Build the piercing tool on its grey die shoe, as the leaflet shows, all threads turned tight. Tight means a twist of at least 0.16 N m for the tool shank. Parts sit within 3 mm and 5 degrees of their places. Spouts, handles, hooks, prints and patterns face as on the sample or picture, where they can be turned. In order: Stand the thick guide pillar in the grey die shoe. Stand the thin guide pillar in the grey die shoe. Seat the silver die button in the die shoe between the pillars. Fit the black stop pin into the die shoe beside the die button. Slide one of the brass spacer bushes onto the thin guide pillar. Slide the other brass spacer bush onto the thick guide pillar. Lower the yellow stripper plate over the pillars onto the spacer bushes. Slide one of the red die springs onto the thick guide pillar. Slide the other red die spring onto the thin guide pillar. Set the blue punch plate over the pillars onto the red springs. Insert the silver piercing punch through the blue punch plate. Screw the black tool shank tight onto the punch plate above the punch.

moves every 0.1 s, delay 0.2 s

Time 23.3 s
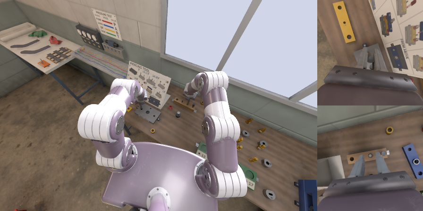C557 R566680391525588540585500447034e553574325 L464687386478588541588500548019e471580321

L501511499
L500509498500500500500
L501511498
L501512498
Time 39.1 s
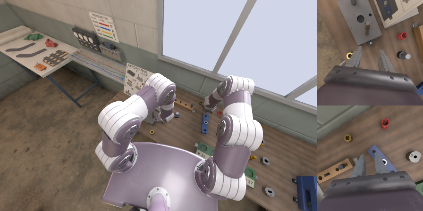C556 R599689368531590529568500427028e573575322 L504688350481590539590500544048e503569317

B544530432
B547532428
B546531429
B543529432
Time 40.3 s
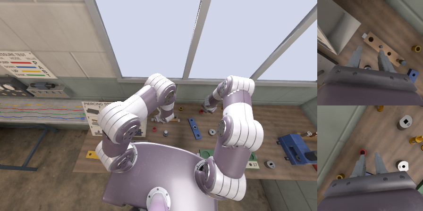C557 R599690366531591529568500427028e574575318 L505689347481591538590500544048e504569312

hold
hold
hold
hold
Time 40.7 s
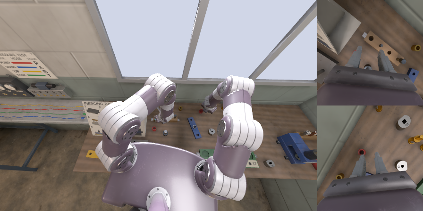C557 R599689367531591529568500427028e573575320 L504689349481590538590500544048e503569315

hold
L499500506500497500500
L499501515500494500500
L498502526500489500500
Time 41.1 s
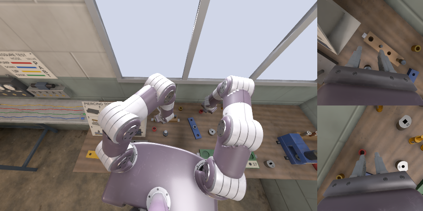C557 R599689367531591529568500427028e573575319 L504689348481590538590500544048e504569314

L497503534500485500500
L497504535500484499500
L496504532501484499500
L493503528501483500500
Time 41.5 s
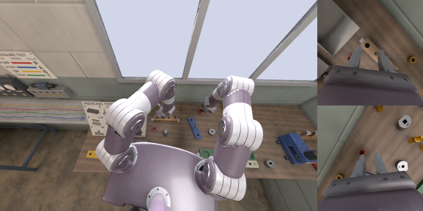C557 R599689367531591529568500427028e573575320 L504690359475591534582501558048e504572322

L489503524501483500500
L483504520501484500500
L476504519500484500500
L468504517500484500500
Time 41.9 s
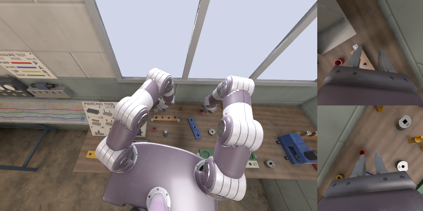C557 R599689366531591529568500427028e573575319 L502692371469591528567500574048e502577331

L462504516501484500500
L458505514501485501500
L455505511501487500500
L453506508501490500500
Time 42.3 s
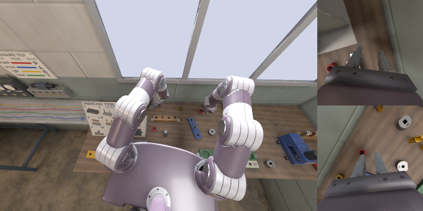C557 R599689366531591529568500427028e573575319 L488695380462591518543500590048e494582338

L453506505500492501500
L453506504500494501500
L453506504501496500500
L453507504501498500500
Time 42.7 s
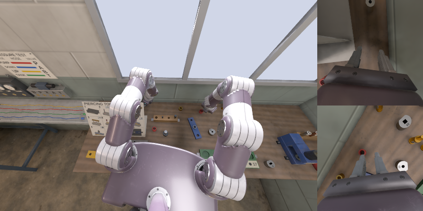C557 R599689366531591529568500427028e574575319 L470697384460591512529500596048e482585344

L454508504
L454508504
L457508504
L466506503
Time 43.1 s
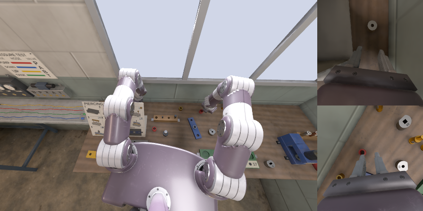C557 R599689366531591529568500427028e574575319 L449701387459591510523500597048e468588347

L478503501
L490501500
hold
hold
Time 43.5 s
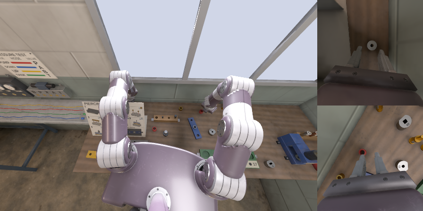C557 R599689366531591529568500427028e574575319 L432704388459591510523500597048e458592347

L501498499500500500500
hold
L500499499
L500500500
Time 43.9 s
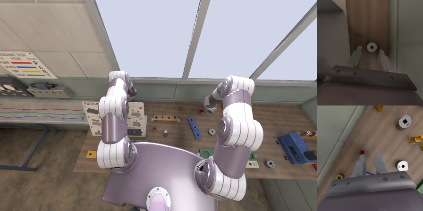C557 R599689366531591529568500427028e574575319 L431705389459591510524500597048e457592347

L497503501
L494507503
L491511505
L489512504
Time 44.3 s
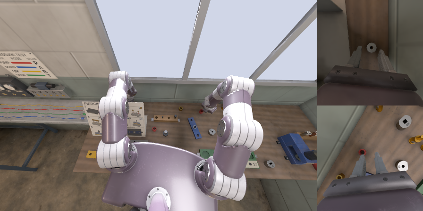C557 R599689366531591529568500427028e574575319 L431705389459591510524500597048e457593348

L492510502
L497506500
L499502499
hold
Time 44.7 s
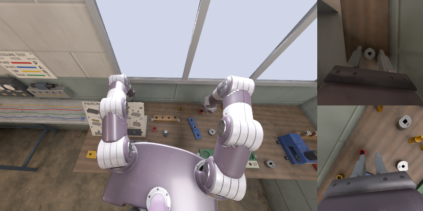C557 R599689366531591529568500427028e574575319 L426711391459591510523500597048e454599348

hold
L501499499500500500469
hold
L500499499
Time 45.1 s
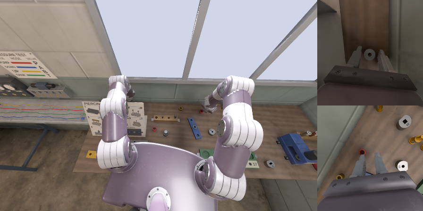C557 R599689366531591529568500427028e574575319 L426711391459591510523500597048e454600348

hold
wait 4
L501499498
hold
hold
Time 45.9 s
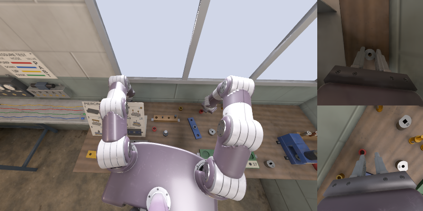C557 R599689366531591529568500427028e574575319 L426711391459591510523500597031e454600348

hold
L502492497
L504485496500501500500
L511480494
L520480492500501500500
